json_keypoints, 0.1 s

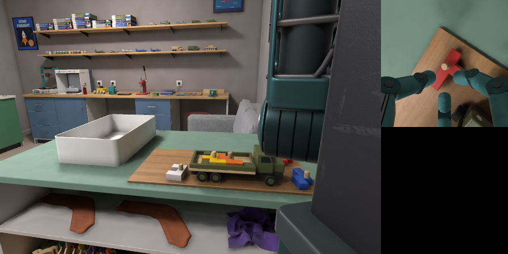R 451 -245 106, 38 -24 -89, -86 26 -43, 28, tips 0 -22 152, 19 11 153, -19 11 152. Base. Camera -162 183 329, 95 -18 -26, -19 -98 -1
{"arm": {"points": [405.7, -215.7, 213.3, 471.4, -251.0, 116.4, 430.3, -238.7, 95.8], "thumb": [0.0, -22.2, 152.4], "index": [19.3, 11.2, 152.8], "middle": [-18.9, 10.9, 152.3]}, "base": [0.0, 0.0, 0.000]}

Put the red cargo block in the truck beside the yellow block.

{"arm": {"points": [411.0, -218.6, 211.1, 473.1, -252.4, 111.3, 431.6, -239.4, 92.3], "thumb": [0.0, -21.7, 152.4], "index": [19.3, 11.0, 152.8], "middle": [-18.8, 11.1, 152.2]}}
